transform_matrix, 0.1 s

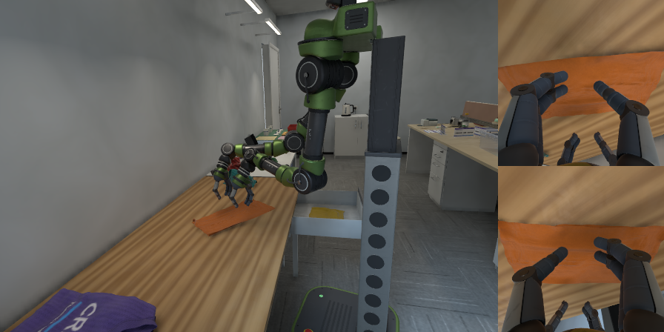R 635 34 875, -2 1 -100, -26 -97 0, 39, tips 0 -29 146, 12 27 147, -12 27 146. L 486 103 875, 6 -2 -100, 57 82 2, 38, tips 0 28 146, 12 -27 147, -12 -27 147. Base. Camera -142 1185 1411, 45 -85 -27, -89 -45 -6
right matrix: 0.966 -0.256 -0.019 0.635 -0.256 -0.967 0.009 0.034 -0.020 -0.004 -1.000 0.875; gripper: 0.039; thumb: 0.000 -0.029 0.146; index: 0.012 0.027 0.147; middle: -0.012 0.027 0.146
left matrix: -0.819 0.572 0.057 0.486 0.571 0.820 -0.021 0.103 -0.058 0.015 -0.998 0.875; gripper: 0.038; thumb: 0.000 0.028 0.146; index: 0.012 -0.027 0.147; middle: -0.012 -0.027 0.147
base: 0.000 0.000 0.000

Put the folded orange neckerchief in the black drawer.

right matrix: 0.966 -0.256 -0.027 0.634 -0.256 -0.967 0.014 0.034 -0.030 -0.006 -1.000 0.849; middle: -0.012 0.028 0.146
left matrix: -0.818 0.572 0.058 0.485 0.572 0.820 -0.022 0.103 -0.060 0.015 -0.998 0.849; index: 0.012 -0.028 0.147
